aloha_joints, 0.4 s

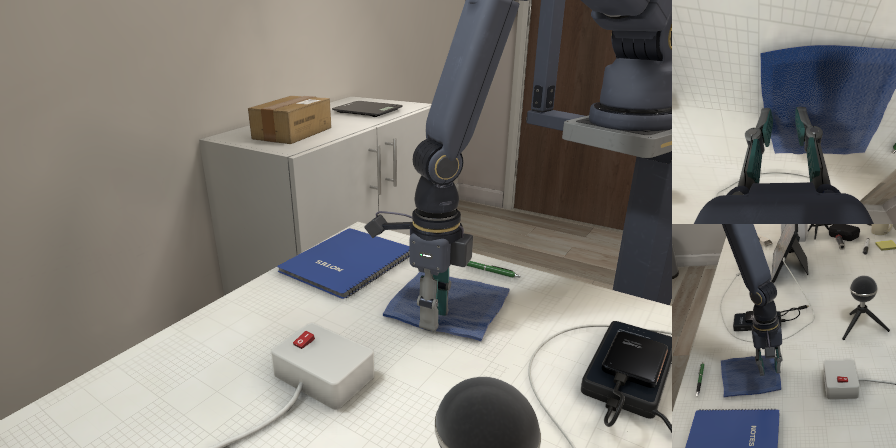R joints -5 58 -7 104 17 19 46, 519 1 778, 0 0 -100, -87 -50 0, 29. Camera 945 503 1209, -44 -80 -40, -87 50 -5
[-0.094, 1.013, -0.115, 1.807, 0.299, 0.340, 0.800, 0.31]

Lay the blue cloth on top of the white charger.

[-0.096, 1.025, -0.114, 1.796, 0.301, 0.337, 0.802, 0.14]
